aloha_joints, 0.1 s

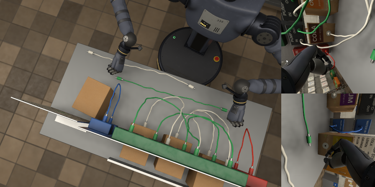R joints 16 72 -38 126 9 -57 13, 508 -373 96, 43 -60 -68, 81 58 0, 0, tips 15 39 124, 16 56 125, 6 44 74, -10 40 66, -21 39 59. L joints 22 68 -42 138 6 -94 27, 435 374 128, 14 71 -69, -98 21 2, 0, tips 15 -40 123, 17 -54 124, 6 -44 73, -10 -40 65, -22 -39 59. Torso joints 607. Base. Camera 714 -31 1345, -13 -10 -99, -49 87 -2
[0.381, 1.180, -0.738, 2.413, 0.109, -1.634, 0.470, 0.00, 0.015, -0.040, 0.123, 0.017, -0.054, 0.124, 0.006, -0.044, 0.073, -0.010, -0.040, 0.065, -0.022, -0.039, 0.059, 0.287, 1.249, -0.671, 2.195, 0.154, -1.000, 0.231, 0.00, 0.015, 0.039, 0.124, 0.016, 0.056, 0.125, 0.006, 0.044, 0.074, -0.010, 0.040, 0.066, -0.021, 0.039, 0.059, 0.607, 0.000, 0.000, 0.000]

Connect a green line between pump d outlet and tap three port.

[0.335, 1.112, -0.782, 2.413, -0.002, -1.787, 0.553, 0.00, 0.015, -0.037, 0.124, 0.016, -0.057, 0.125, 0.006, -0.044, 0.074, -0.010, -0.040, 0.066, -0.022, -0.039, 0.060, 0.318, 1.209, -0.696, 2.187, 0.126, -1.091, 0.266, 0.00, 0.015, 0.037, 0.124, 0.016, 0.057, 0.125, 0.006, 0.044, 0.074, -0.010, 0.040, 0.066, -0.021, 0.039, 0.059, 0.607, 0.000, 0.000, 0.000]
